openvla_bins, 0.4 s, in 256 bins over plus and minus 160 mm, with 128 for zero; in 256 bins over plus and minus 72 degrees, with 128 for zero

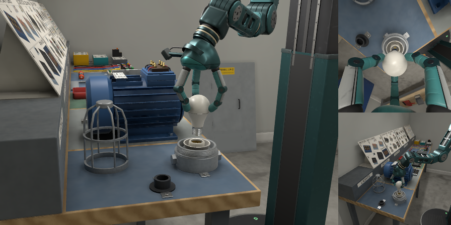R 73 -20 904, -2 96 27, 83 -13 54, 52, tips 0 -34 152, 30 17 152, -30 17 152. Base. Camera 387, 2 -96 -27

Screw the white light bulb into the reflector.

128 144 132 128 128 128 65 128 128 128 128 128 128 128 128 128 128 128 128
